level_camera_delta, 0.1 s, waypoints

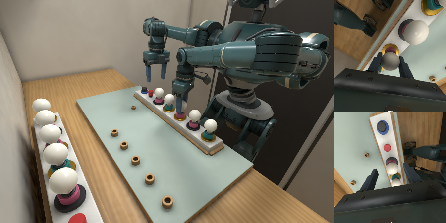R -37 295 784, 0 100 0, 81 0 59, 70. L 77 361 633, 0 100 1, -47 0 -88, 44. Base. Camera 1287, 3 52 85, 100 -5 0

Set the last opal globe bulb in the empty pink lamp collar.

R500499500500499500500 L500500500500500500510 B500500500
